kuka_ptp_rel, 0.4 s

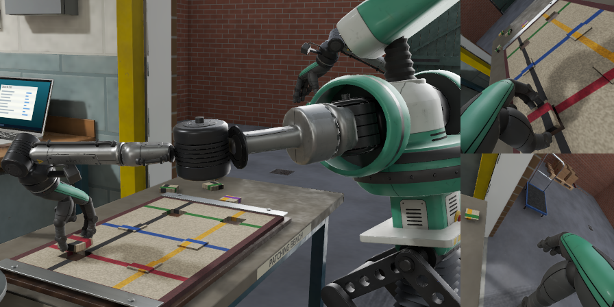R joints 108 73 -69 111 -110 93 -128, 522 -343 1076, 2 -1 -100, 95 -33 2, 96, tips 15 -12 123, 21 106 124, 4 106 125, -13 107 122, -28 104 102. L joints 87 66 -76 38 123 -96 -104, 493 547 856, 1 -2 -100, -23 97 -2, 47, tips 15 -14 125, 24 -76 126, 7 -76 126, -10 -40 64, -21 -39 58. Torso joints 189. Base. Camera -411 1124 1248, 64 -74 -20, -76 -65 2

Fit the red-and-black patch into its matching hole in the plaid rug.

L: PTP_REL {A1 -1.76, A2 -1.17, A3 0.29, A4 -1.82, A5 0.29, A6 0.87, A7 -1.60}
L: GRIP(45.1)
L: SET_thumb({thumb_x -1.5, thumb_y 0.8, thumb_z 0.1})
